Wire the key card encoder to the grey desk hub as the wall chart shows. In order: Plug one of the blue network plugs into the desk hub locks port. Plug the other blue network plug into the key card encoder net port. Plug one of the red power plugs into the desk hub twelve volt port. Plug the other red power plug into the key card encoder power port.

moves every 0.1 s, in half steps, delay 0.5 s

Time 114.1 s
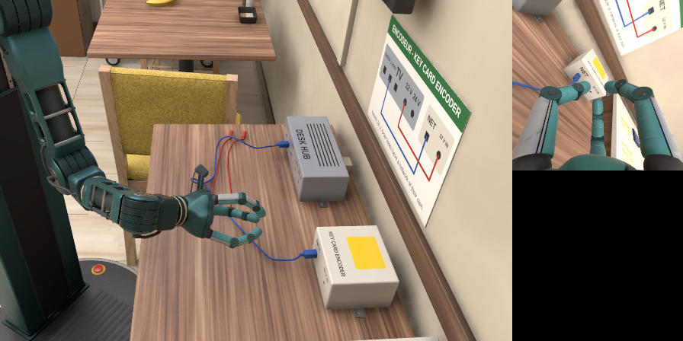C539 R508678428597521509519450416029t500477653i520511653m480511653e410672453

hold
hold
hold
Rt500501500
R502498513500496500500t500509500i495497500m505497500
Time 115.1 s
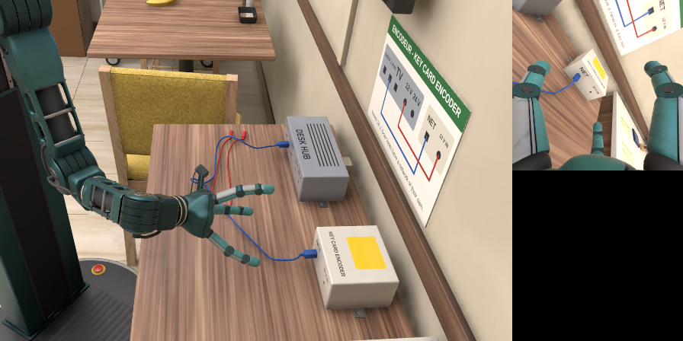C539 R508678428597521509519450416148t500416653i573542652m428542652e410672453

R511492582496480507500t500505500i490494500m510494500
R513492580496480507500t500507500i490494500m510494500
R511492582495480506500t500508500i490494500m510494500
R511492582495480506500t500509500i490494500m510494500
R510494583496482507500t500509500i490494495m510494495
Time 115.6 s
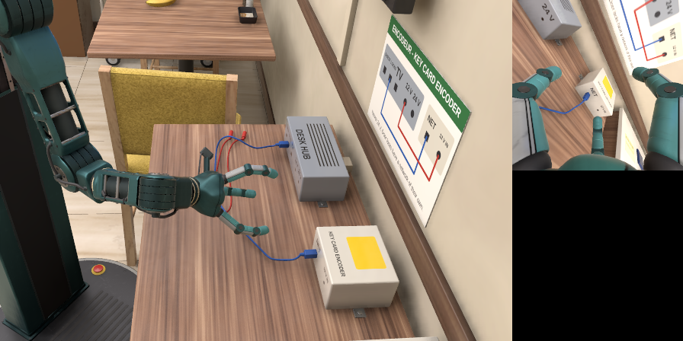C539 R511677445594526522533449421115t500432653i556532653m444532653e412673456

R508492582496482507500t500509500i490494490m510494490
R508492582495482506500t500508500i490494486m510494486
R507494580495480506500t500511496i490494489m510494489
R506494582493480507500t500512491i490494494m510494494
R506494582493482507500t500512488i491495498m509495498
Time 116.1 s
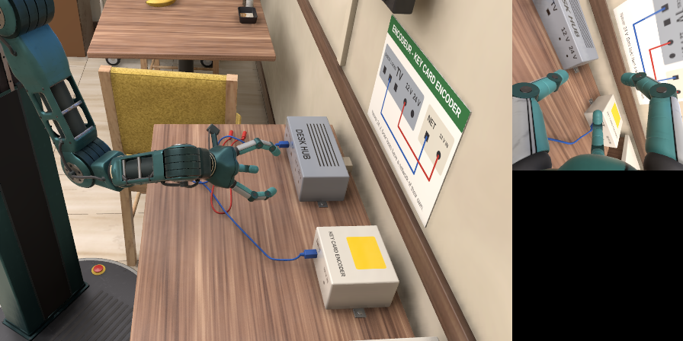C539 R513675465588532535548448429087t500442653i542524653m458525653e416672460

R504494583495484506500t500512488m506497499
R503494585495484506500t500510492i495497499m505497499
R501498583493482507500t500508496i496498499m504498499
R501500583493482507500t500506499
R500502582493482507500t500505500
